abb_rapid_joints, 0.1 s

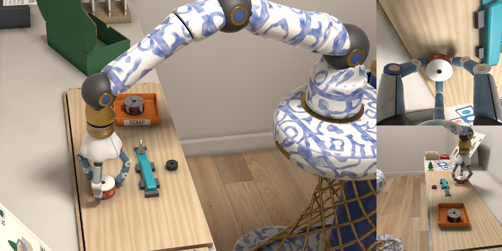R joints 9 61 11 60 -12 60 -115, 667 -41 48, 0 0 -100, -46 89 0, 59, tips 0 -38 146, 33 19 147, -32 19 147. Torso joints 537. Base. Camera 1024 992 1019, -39 -70 -59, -89 45 5
MoveAbsJ [9.2,60.9,11.2,59.8,-11.5,60.3,-115.5], vmax, fine, tool0;
g_MoveTo 59.5;
Set_thumb [0.0,-38.3,146.3];
Set_index [32.8,18.5,146.6];
Set_middle [-32.3,18.6,146.9];
Set_torso [536.7];
Set_base [0.0,0.0,0.0];

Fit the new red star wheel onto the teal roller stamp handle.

g_MoveTo 48.8;
Set_thumb [0.0,-33.7,146.3];
Set_index [27.3,16.2,146.6];
Set_middle [-26.6,15.3,146.9];
Set_base [0.2,0.2,0.0];
